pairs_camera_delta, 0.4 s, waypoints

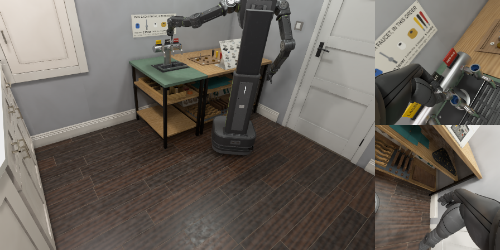R 836 -446 2216, 13 87 47, -6 -46 88, 81, tips 13 -10 103, 18 89 104, 3 90 105, -11 90 102, -24 88 86. L -158 -861 2158, -2 82 57, 27 55 -79, 0, tips 13 -30 105, 14 -45 106, 5 -38 55, -8 -36 49, -18 -34 44. Base. Camera 1515, 5 -84 -55

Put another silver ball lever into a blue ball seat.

R: position x=+0 y=+0 z=+0 rotation rx=-0.1 ry=+0.0 rz=+0.0 thumb thumb_x=+0 thumb_y=+0 thumb_z=+0 index index_x=+0 index_y=+0 index_z=+0 middle middle_x=+0 middle_y=+0 middle_z=+0 ring ring_x=+0 ring_y=+0 ring_z=+0 little little_x=+0 little_y=+0 little_z=+0 | L: position x=+0 y=+4 z=+2 rotation rx=-0.1 ry=-0.2 rz=+0.1 grip=+1 thumb thumb_x=+1 thumb_y=-5 thumb_z=-2 index index_x=+1 index_y=+4 index_z=-1 middle middle_x=+0 middle_y=+1 middle_z=+2 ring ring_x=+0 ring_y=+1 ring_z=+1 little little_x=+0 little_y=+0 little_z=+1 | base forward=+0 left=+0 turn_left=+0.0
